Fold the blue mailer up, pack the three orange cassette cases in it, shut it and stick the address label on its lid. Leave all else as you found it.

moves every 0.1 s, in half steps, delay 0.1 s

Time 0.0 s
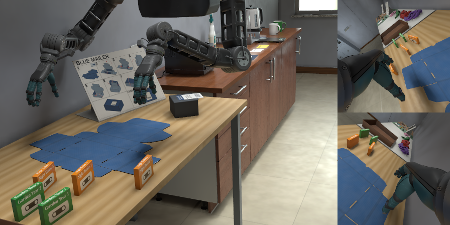C518 R375614658500600499454499411096t515488623i521606624m504606625r487607622e394575771 L474607616500600500545500589096t515512623i521394624m504394625r487393622e559594677

hold
Rm500498500
Ri498500500m500481499r500489501
Ri496500500m500456485r500458494
Ri495500500m502444462r502436467
Rm502457456r503448447
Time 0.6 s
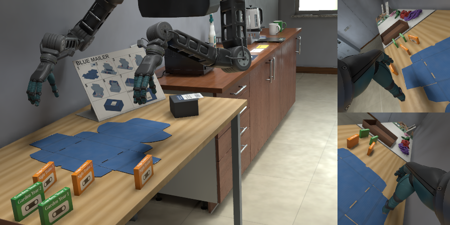C518 R375614658500600499454499411087t515488623i518605624m504574618r487579621e394575771 L474607616500600500545500589096t515512623i521394624m504394625r487393622e559594677

Ri498500500m502481468r502476456
Rr501496478
Rm500499494r500499493
Rm500500495r500500495
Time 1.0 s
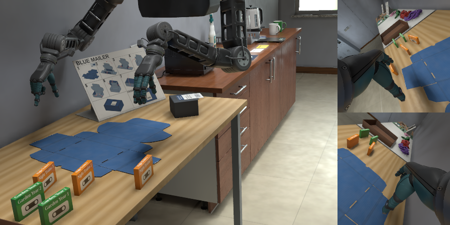C518 R375614658500600499454499411072t515488623i516605624m506544579r490540571e394575771 L474607616500600500545500589096t515512623i521394624m504394625r487393622e559594677

B502500504
B508500515
B517500530
B525500545
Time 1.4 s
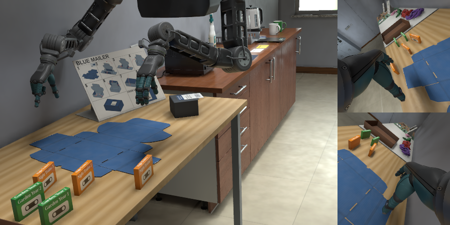C518 R377615653500600500457500410072t515488623i516605624m506544574r490540566e393575768 L477607614500600500543500590096t515512623i521394624m504394625r487393622e559594676

B532498557
B536496565
B539495570
B540494571
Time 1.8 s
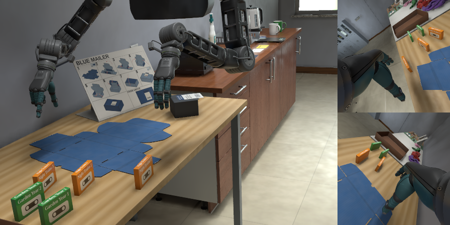C518 R386614619500600500474500404072t515488623i516605624m506544574r490540566e383575738 L492607597500600500526500597096t515512623i521394624m504394625r487393622e562594674

B538491569
B534489564
B528490555
B522492544
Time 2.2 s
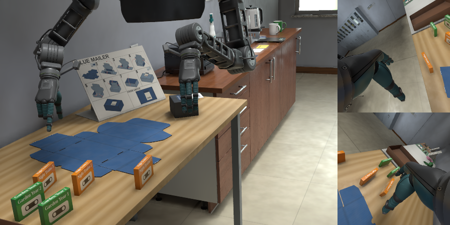C518 R402614583500600500493500400072t515488623i516605624m506544574r490540566e375575698 L509607583500600500506500600096t515512623i521394624m504394625r487393622e564594673

B513495530
B504498515
hold
hold
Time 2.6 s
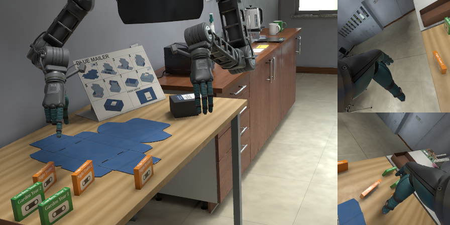C518 R410614572500600500501500400072t515488623i516605624m506544574r490540566e374575680 L517607580500600500498500600096t515512623i521394624m504394625r487393622e564594674

hold
hold
hold
hold
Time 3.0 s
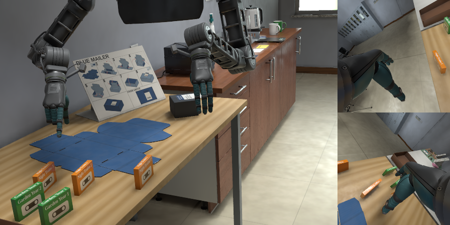C518 R410614572500600499501499400072t515488623i516605624m506544574r490540566e374575681 L517607581500600500499500600096t515512623i521394624m504394625r487393622e564594674

hold
R497482509500462498500t500508501i499493501 L477508518495536497500t500492501i500507501m500508500r500508500e541494503
R495468519500426498500t500512501i499489501 L450518537491570495500t500489501i500512501m500512500r500512500e566488509
R490472524499412496500t500514501i500487501e441432500 L432528550491582495500t500488501i500514501m500512500r500512500
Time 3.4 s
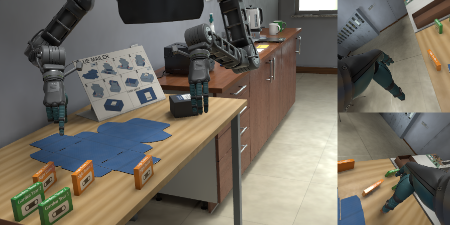C518 R410612573501600499520499402066t515492624i515601625m506544574r490540566e371573681 L514608583502600498516502599095t515508624i521399625m504398625r487397622e567594674

R490488526501410496500t500511497i500487493e462450494 L423532558491584495500t500488500i500512500m500512500r500512500
R491502530499412496500t500511491i500487487e480470489 L414536565491582495500t500488500i500511500m500512500r500512500
R492514534499416494500t501513483i501488483e495488485 L403538573491580495500t500488500i500511500m500512500r500512500
R490524536501420494500i500497492 L397542576491576497500t500488500i500511500m500512500r500512500
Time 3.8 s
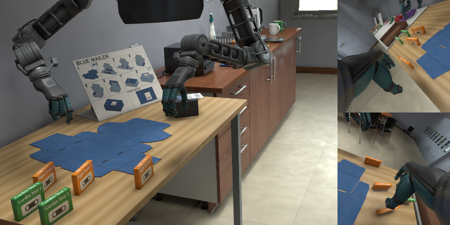C518 R408611580502600500575498434040t516509619i515582616m506544574r490540566e362562680 L496615596503599490570506571064t515493624i521415626m504414625r487413622e578591675

R490528534501424496500t500504492i501497495 L399542574493572497500t500489500i500512500m500512500r500512500
R490534534499428496500t499501500i500498500 L401544574493570497500t500490500i500511500m500512500r500512500
R490538534500428498500t499507500i501491497m500500498r500500498 L399544574493570497500t500492500i500506500m500505500r500505500
R490542534500428498500t500503499i500498500m500500499r500500499 L399546574493568497500t500498500i500503500m500504500r500504500
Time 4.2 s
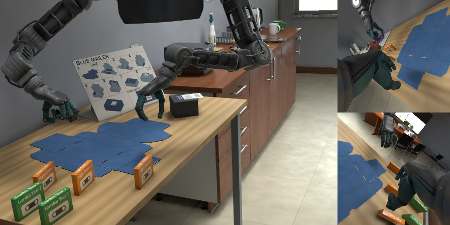C518 R406617587505600501599495484031t516515609i516577609m506544574r490540566e364563675 L475625611499599484597505525037t515480624i521429626m504428625r487428622e576590670

R491546532500428498500t501509496i501493497m500500497r500500497 L401546572491570497500t500497500i500501500
R490554534502424498500t500497498i499504499m500500501r500500501 L401548574491572497500t500496499i500505499m500503499
R490562534502422498500 L403550571493576497500t500498500i500501500m500501500
R491574532500418498500i499505501 L404556569493578495500
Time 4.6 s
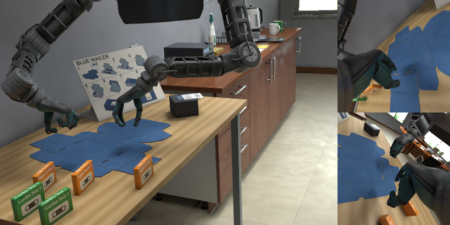C518 R404630596505600504589493545026t516519606i516575607m506544573r490540565e371566665 L451637629491598480594501466028t515475624i521433625m504431625r488430622e560589658

R491586530500420498500 L408560567491576495500
R492602526500444498500 L423560558494554499500i500499500e409484477
R494608521500470500500 L443556544498530500500e432482481
R498570513500486500500 L471536523500512500500e463486486
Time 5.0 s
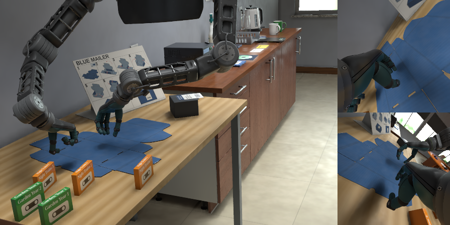C518 R402648601505600506563492577029t516517607i516577608m506544574r490540566e378570658 L435648640486597480574497433030t515476624i521431626m504431625r488430622e545586653

R501524504 L491512506
R500502498498500502500
R500500500
hold
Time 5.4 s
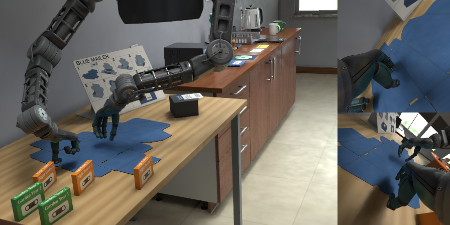C518 R402654602504600506560493580029t516517607i516577608m506544574r490540566e382572657 L433651642485597481572497430030t515476624i521431625m504431625r488430622e540584651

R500502500 L500502498
R503520504 L500518500e495496493
R506540509 L500536502e492492489
R508542511 L504540499e489496496
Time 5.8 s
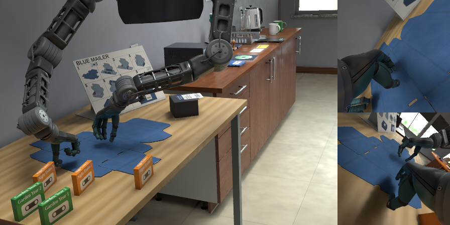C518 R402657602504600506560493579029t516517607i516577608m506544574r490540566e382572656 L433654642485597481572497430030t515476624i521431625m504431625r488430622e540584651

R507534507 L502532500
R503520504 L498518502
hold
hold
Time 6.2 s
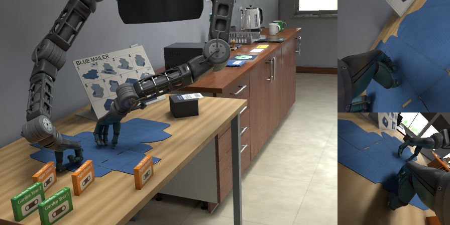C518 R404663604504600506560493579029t516517607i516577608m506544574r490540566e386574655 L433659642485597481572497430030t515476624i521431625m504431625r488430622e538583651

R500500500
hold
L500506500
L500512500i500499500
L502516498
L504522497
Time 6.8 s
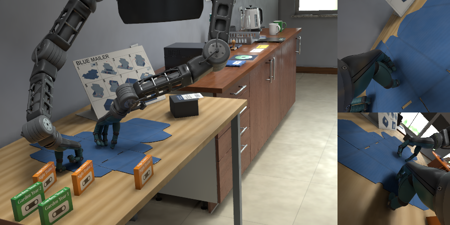C518 R404663604504600506560493579029t516517607i516577608m506544574r490540566e386574656 L433660643484597481572498430029t515476624i521433624m504431625r488430622e537583651

L505526495i500496502
L507530495i500494502
Lt500499500i500492503
Li500491503
L509530492t500498500i500490503
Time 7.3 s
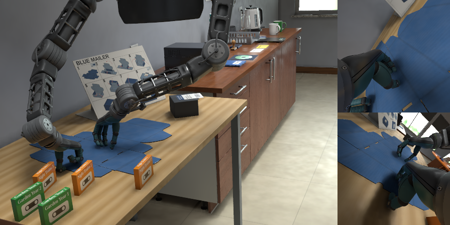C518 R404664604504600506560493579029t516517607i516577608m506544574r490540566e386574655 L432660643484597482572499430029t515477625i521436624m504431625r488430622e537584652

Lt500497500i501488503
L509532492i501487503
R498500500 L509534492i501486504
L509536492i500485504
Lt500497500
L509538492i500483503
Lt500496499i501482503
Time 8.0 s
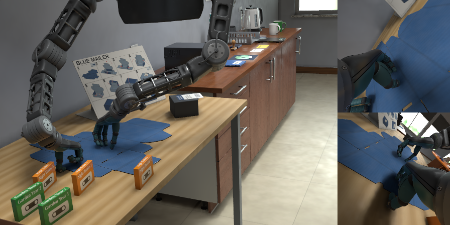C518 R404664604504600506560493579029t516517607i516577608m506544574r490540566e386574655 L432660643484597483571500430028t515477625i521436624m504431625r488430622e537584652

Li501481503
Li501480503
R498500500 Li500479503
Lt501499500i500478503
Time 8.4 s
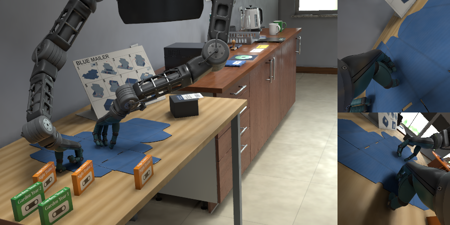C518 R404664604504600506560493579029t516517607i516577608m506544574r490540566e386574655 L432660643483597483571500430026t515474624i521436624m504431625r488430622e537584652

R500500500 Lt501500500i500477503
Li500476503
Lt501501500
Li500476503
Lt501502501i501475503
Lt501503501
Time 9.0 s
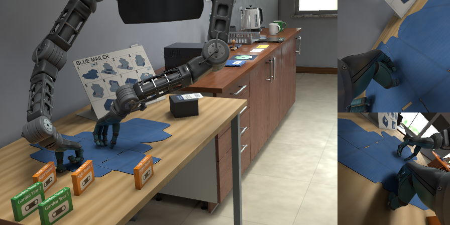C518 R404664604504600506560493579029t516517607i516577608m506544574r490540566e386574655 L432660643483597483571500430026t515473624i521435624m504431625r488430622e537584652

R498502500
Lt501504501
Li500474503
Lt501505501
R498500502
Lt501506501
Li500473503
Lt502506501
R504502510 Li500473502
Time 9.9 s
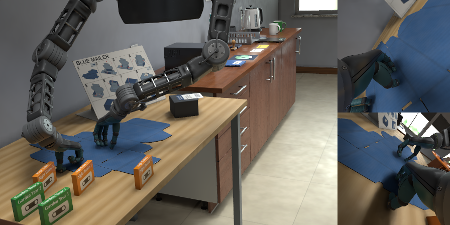C518 R404664604504600506560493579029t516517607i516577608m506544574r490540566e386574655 L432660643483597483571500430028t515475624i521434624m504431625r488430622e537584651

R509502517t501499501 Li501472502
R510500521
R512502522 Lt501503500
Rt500502499 L506538497i500472501
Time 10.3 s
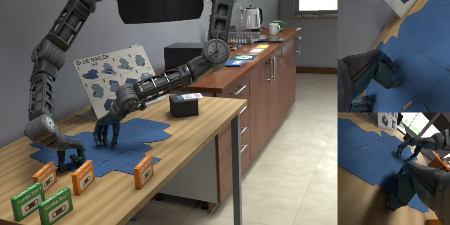C518 R406663605504600505561494579032t516513608i516577608m506544574r490540566e385575658 L432660642483597483571500430030t516477625i521433625m504431625r488430622e537584651

Li500472501
Rt499505498 Lt499502500
R507506519t499506497 Lt499500500i500483502
Lt499493499i500499501m500502499
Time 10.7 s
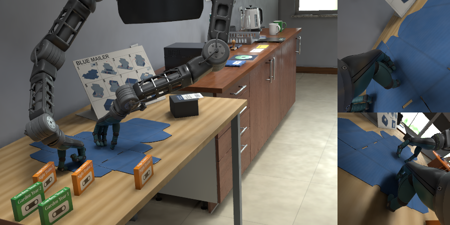C518 R406663605504600505561494579033t517512609i516577608m506544574r490540566e384575659 L432660642483597483571500430032t517477624i521430625m504431625r488430622e537584651

Rt499507496 Lt499486498i500506500m500504499
Rt499508496 Lt500479495i500510498m500505498
Rt499508495
Rt500509495 L517536495t501494498i500504500m500501499
